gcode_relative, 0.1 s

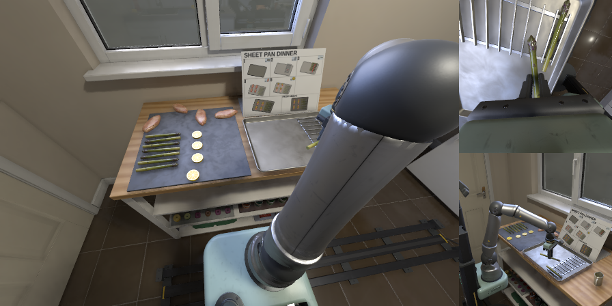R 372 -286 87, 0 0 -100, -94 -35 0, 13. Base. Head -8 51. Camera 8 139 518, 63 -9 -77, -15 -99 0

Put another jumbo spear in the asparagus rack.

G91 G1 X0.7 Y-16.6 Z-5.7 A0.3 B0.1 C-3.9 S9.3
